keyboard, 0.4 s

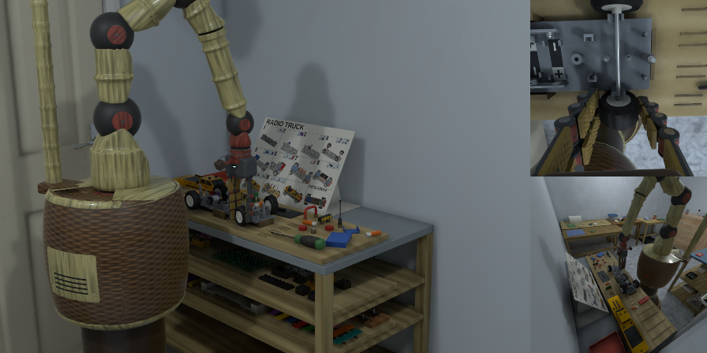R -78 637 2067, 0 100 1, 70 1 -72, 47. Camera 697, 0 25 97, 100 1 0

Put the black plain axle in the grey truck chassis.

> z25
